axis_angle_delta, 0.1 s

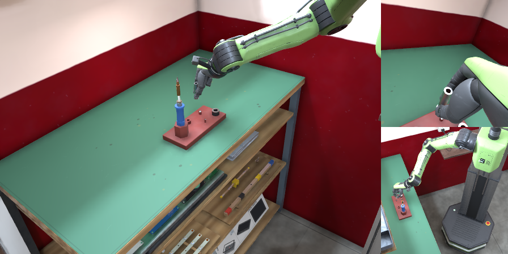R 372 -536 117, 34 -7 -94, -3 -100 7, 2, tips 15 34 124, 16 59 125, 6 44 66, -10 42 58. Base. Camera 469 439 680, -6 -81 -58, -99 11 -5

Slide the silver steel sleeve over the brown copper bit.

position: 1.5 2.1 4.6; rotation: -0.43 0.08 -0.90 3.9; gripper: 0.0; thumb: 0.1 0.7 -0.2; index: 0.1 -0.6 -0.2; middle: 0.0 0.0 0.0; ring: 0.0 0.0 0.1
base: 0.0 0.0 0.0
